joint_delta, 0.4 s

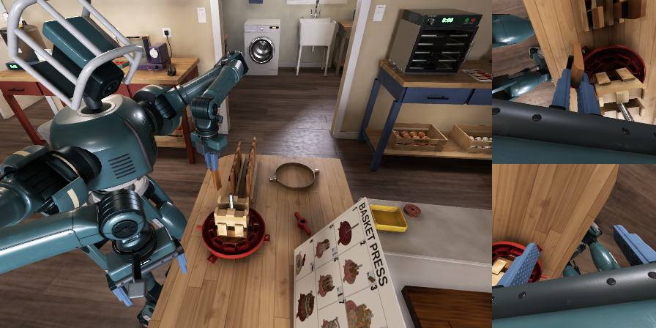R joints 134 61 -124 118 -70 85 85, 385 -272 1003, 1 1 -100, -57 -82 -1, 106. L joints 120 41 -101 132 -68 83 -14, 303 125 996, 0 2 -100, 98 -18 0, 11. Torso joints 343. Base. Camera 665 -440 1504, -31 73 -61, 93 38 -2

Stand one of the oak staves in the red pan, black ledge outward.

R500500500500501500500500 L454339503389473462510489 B500500500
